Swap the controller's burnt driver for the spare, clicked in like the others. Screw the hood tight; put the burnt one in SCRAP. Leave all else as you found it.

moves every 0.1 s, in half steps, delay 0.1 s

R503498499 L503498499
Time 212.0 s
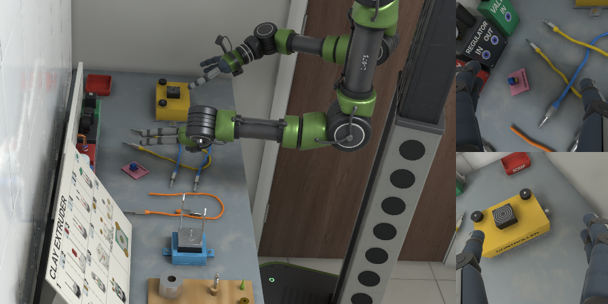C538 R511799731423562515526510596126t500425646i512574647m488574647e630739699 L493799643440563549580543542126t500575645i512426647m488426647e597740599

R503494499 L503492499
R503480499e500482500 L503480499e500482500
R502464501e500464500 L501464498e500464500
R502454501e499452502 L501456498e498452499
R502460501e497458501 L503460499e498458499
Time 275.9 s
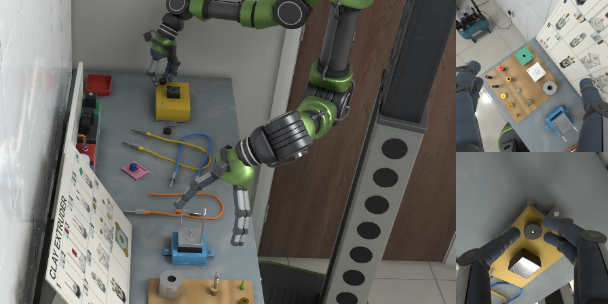C538 R483807735504600503570496571030t500475645i512523647m488523646e573728718 L518752520466583456420500561126t500575645i512426647m488426647e583733610

hold
hold
hold
R503498499499498502500t500504500i500496500m500496500
Ri500495500m500495500
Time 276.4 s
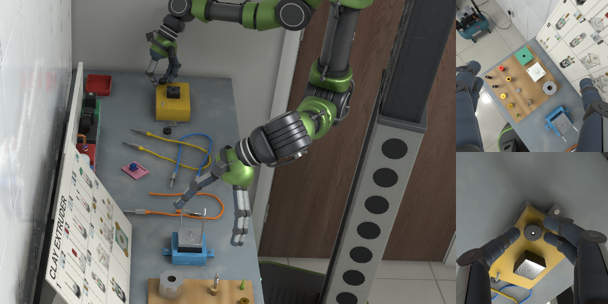C538 R483807735503600503572496569029t500476645i512522647m488522647e573728718 L518752520466583456420500561126t500575645i512426647m488426647e583733610

R503498499499494502500t500504500
R502498501499486502500t500504500i500495500m500495500
R502498501499466502500t500504500
R503496499500440500500t500505499i500496499m500496499
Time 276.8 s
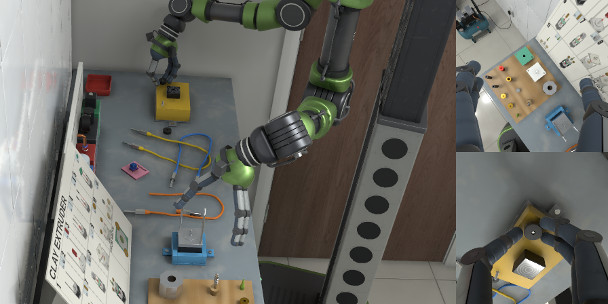C538 R484807735502600502568497573019t500481645i512517647m488517647e573728718 L518752520466583456420500561126t500575645i512426647m488426647e583733610

R504496497500406500500t500519491i500485494m500486494
R504498497500378500500t500529483i500476489m500477489
R503496499500358500500t500526486i500478490m500480491
R504494500500348500500t500527486i500476489m500479491
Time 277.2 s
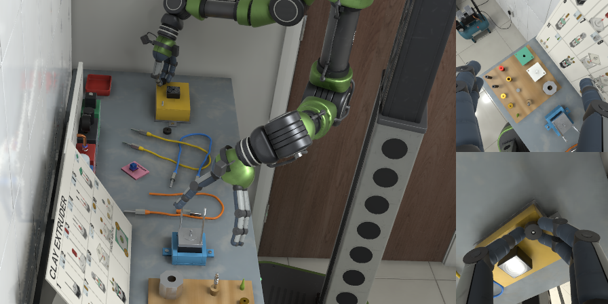C538 R484807734501600504528496596013t500484643i512516646m488514645e564724721 L518752520466583456420500561126t500575645i512426647m488426647e583733610

R504494500498346499500t500531482i500472486m500475488
R504494502498344499500t500534478i500469483m500472485
R504494502499344497500t500534479
R504494502499344497500t500533479i500469484m500473486
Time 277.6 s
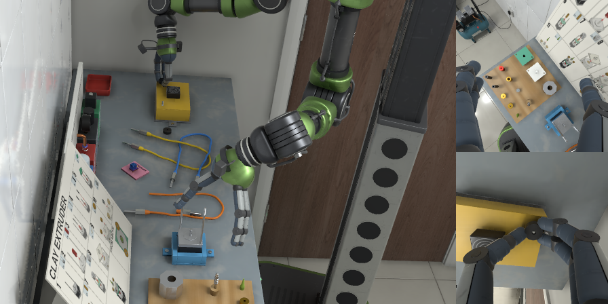C538 R484807735497600503449496586012t500485643i512516646m488513645e552717723 L518752521466583456420500561126t500575645i512426647m488426647e583733610

R504494502499344497500t500533480
R504494502499344497500
R502494501501344498500
R502494501501342498500
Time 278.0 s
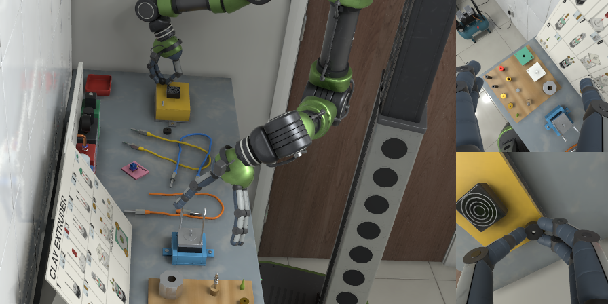C538 R484807735496600500402496521012t500485643i512516646m488513645e546713720 L518752521466583456421500561126t500575645i512426647m488426647e583733610

R502494501503342499500t500532481i500470485m500474487
R502494501503342499500
R502494501503342499500
R500494500503342499500
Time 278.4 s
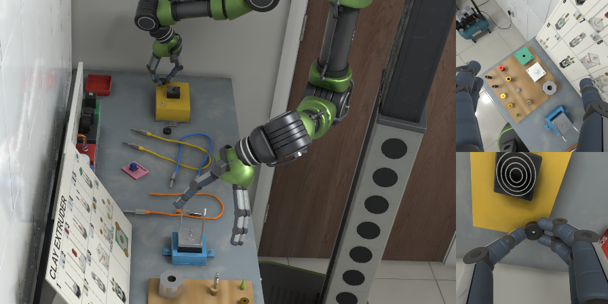C538 R484807736497600496419495442012t500485643i512515646m488513645e552719715 L518752521466583456420500561126t500575645i512426647m488426647e583733610

R500494500504342500500
R500494500504344500500t500531482i500471485m500475487
R500494500504344502500
R501494498504342502500
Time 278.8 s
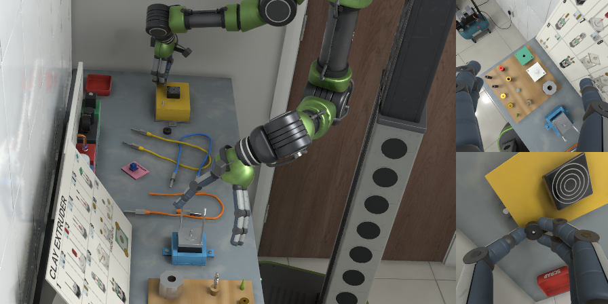C538 R483807736501600495498495400012t500485643i512515646m488513645e565726712 L518752521466583456420500561126t500575645i512426647m488426647e583733610

R501494498503342504500
R501494498503346504500
R503496499502364505500
R503498499502390505500
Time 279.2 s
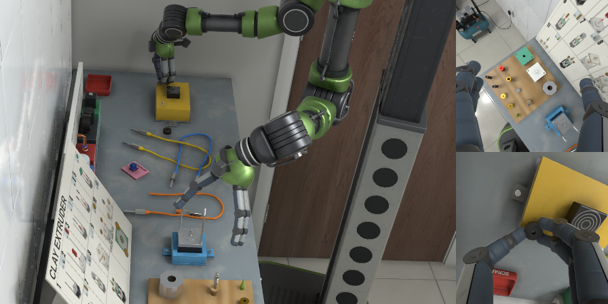C538 R483807735504600497565495424012t500485643i512515646m488513645e577730712 L518752520466583456420500561126t500575645i512426647m488426647e583733610

R503492499502428505500
R504484500501460503500
R504472502
R498464499499498502500
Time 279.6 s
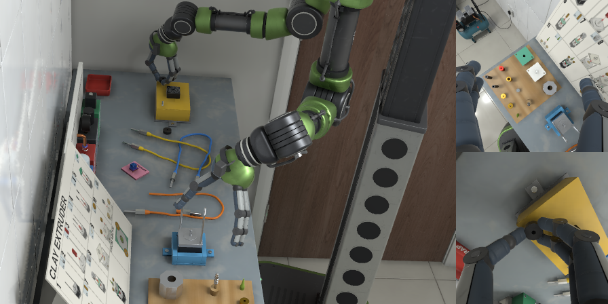C538 R483806735503600499589497455012t500485643i512515646m488513645e580731712 L518753520466583456420500561126t500575645i512426647m488426647e583733610

R479468489499526502500
R454482475499556502500
R427510463500584500500
R414536457500598500500
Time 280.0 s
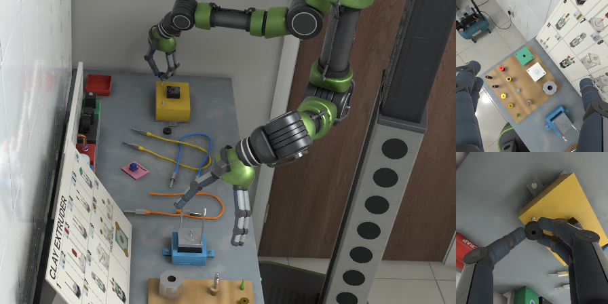C538 R478802732503600498578496437012t500485643i512516646m488513645e574729711 L519752521466583456420500561126t500575645i512426647m488426647e583733610

R420556463502590501500t500530483m500476488
R441566471501570503500
R469566482501542503500
R488560492
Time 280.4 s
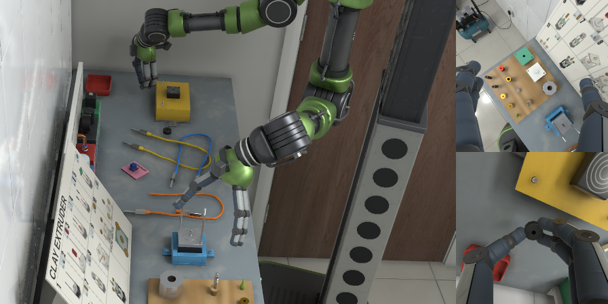C538 R468810728502600497548496412012t500485643i512516646m488513645e553719710 L518753520466583456421500561126t500575645i512426647m488426647e583733610

R499548497
R503536499
R503522499
hold
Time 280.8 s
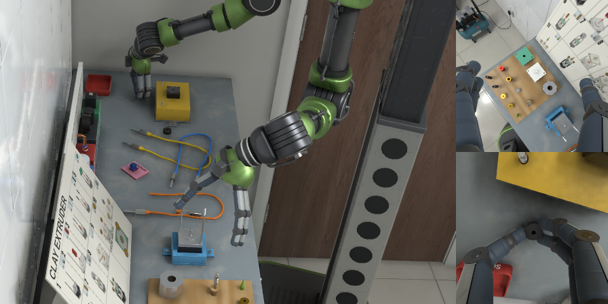C538 R467818727502600497543497410012t500485643i512516646m488513645e545714710 L518752520466583456420500561126t500575645i512426647m488426647e583733610

hold
hold
hold
hold
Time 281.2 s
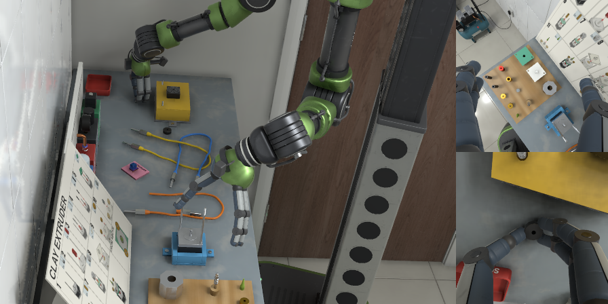C538 R466819727502600497543497410012t500485643i512516646m488513645e544713710 L518753520466583456420500561126t500575645i512426647m488426647e583733610

hold
Rt500523489i500477489m500482492
R504496502t500508497i500492497m500494498
R502494501t500499500i500501500m500501500
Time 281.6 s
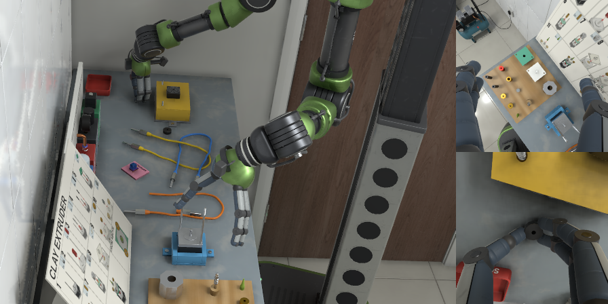C538 R467819727502600497543497410013t500484644i512516646m488513645e544713710 L518752520466583456420500561126t500575645i512426647m488426647e583733610

R504490502t500498500i500502500m500502500
R502486501t500497500i500503500m500503500
R504480500t500497500i500504500m500503500
R502470501t500486501i500514500m500516500
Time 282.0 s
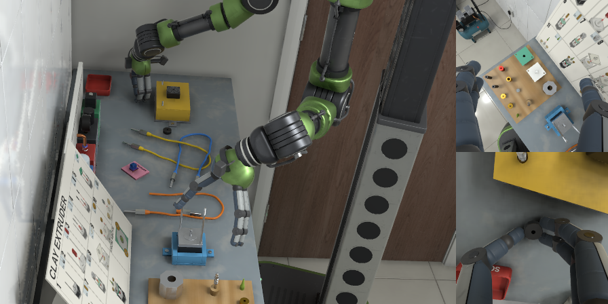C538 R466817727502600497543497410021t500480644i512520646m488517646e546715710 L518752520466583456420500561126t500575645i512426647m488426647e583733610

R504464500501506503500t500481501i500518500m500521500
R509460500500530513500t500485501i500514500m500517500
R514462498500560527500m500509501
R521464497494594539500
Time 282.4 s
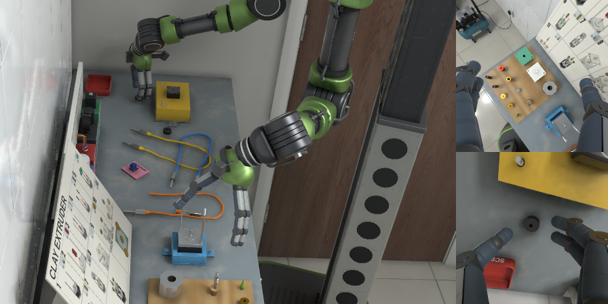C538 R467812727493600497527499404054t500464645i512535646m488535646e554720709 L518753520466583456420500561126t500575645i512426647m488426647e583733610

R524464496488616546500
R526464497480628544500
R529464496472634538500
R533464496465634525500
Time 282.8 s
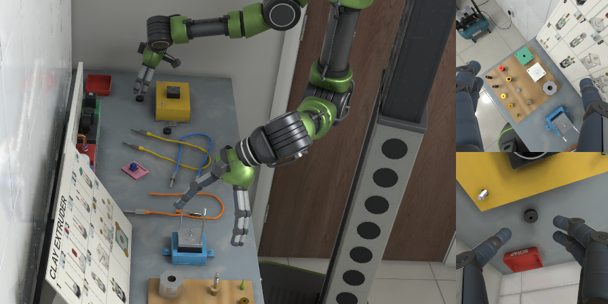C538 R470807726471596500470491405055t500463645i512536646m488536647e563725708 L518752520466583456420500561126t500575645i512426647m488426647e583733610

R536464495458634513500
R538462495453632504500
R541464494451630500500
R544472493449630499500
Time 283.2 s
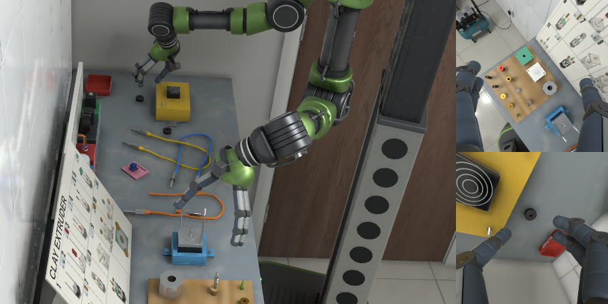C538 R475801725465594501418470452055t500463645i512536646m488536647e565725710 L518753520466583456420500561126t500575645i512426647m488426647e583733610

R549482491447630498500
R554488491447630498500
R554492491447630498500
R552496490448630497500
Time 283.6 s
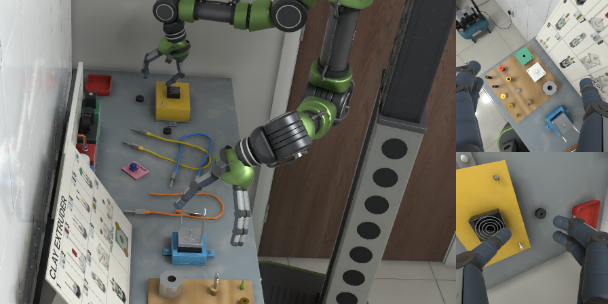C538 R484799723465594499411467533055t500463645i512536646m488536647e570728713 L518752520466583456420500561126t500575645i512426647m488426647e583733610

R547498490449630495500
R542500492450630493500
R539502493450628493500
R537506494453620497500
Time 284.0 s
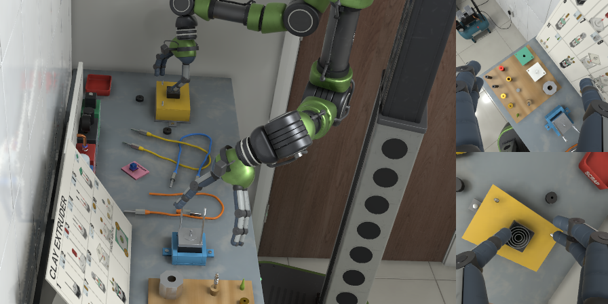C538 R490799722467594498454486588055t500463645i512536646m488536647e581731714 L518752520466583456420500561126t500575645i512426647m488426647e583733610

R535508493460604500500
R527520495472572502500
R517532497
R507538499493516501500
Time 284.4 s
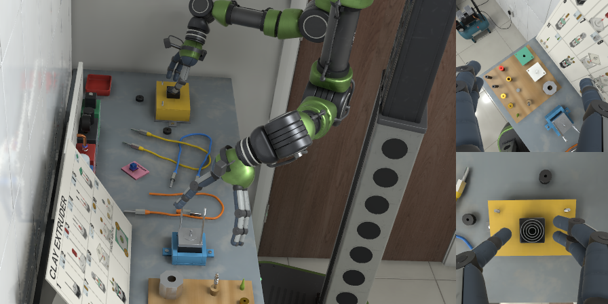C538 R493802721466594497491500600055t500463645i512536646m488536647e591733712 L518752520466583456420500561126t500575645i512426647m488426647e583733610

R503536499
R502524501
R502512501
hold
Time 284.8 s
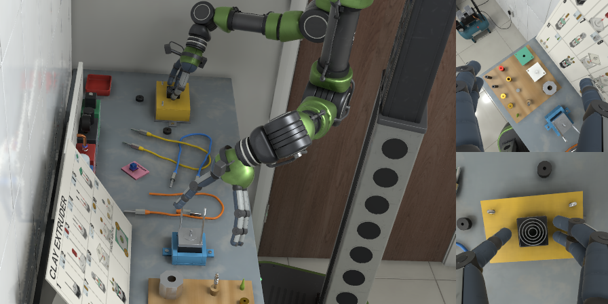C538 R493806721466594497492501600055t500463645i512536646m488536647e590733712 L518753521466583456420500561126t500575645i512426647m488426647e583733610

hold
hold
hold
R500502500t500504500i500496500m500495499
Rt500512500i500488500m500488499
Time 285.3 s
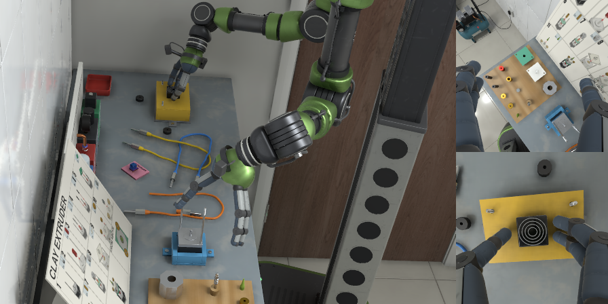C538 R493807721466594497492500600054t500464645i512535646m488535647e590733712 L518752520466583456420500561126t500575645i512426647m488426647e583733610

R501502498m500488500
R503500499t500505500i500496500m500496500
R503494499t500518494i500486496m500485496
R503488499t500534483i500473489m500472489
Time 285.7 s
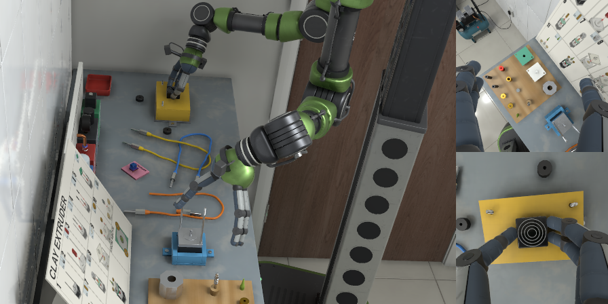C538 R493807721466594497492500600036t500473645i512527646m488527646e590733712 L518752520466583456420500561126t500575645i512426647m488426647e583733610

R502476501t500543473i500464483m500463483
R502464501t500537479i500468486m500467486
R502452501t500532484i500470488m500469488
R503440499t500531486i500470489m500470489
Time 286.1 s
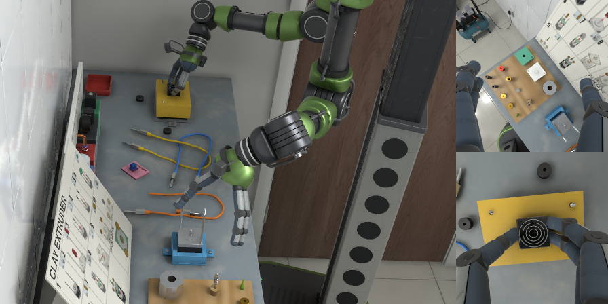C538 R493803721466594497492500600033t500477643i512527646m488526646e591733712 L518752520466583456420500561126t500575645i512426647m488426647e583733610

R503430499t500535482i500467486m500466486
R507426499t500539478i500463484m500463484
R531434495t500541476i500462483m500462482
R563450489
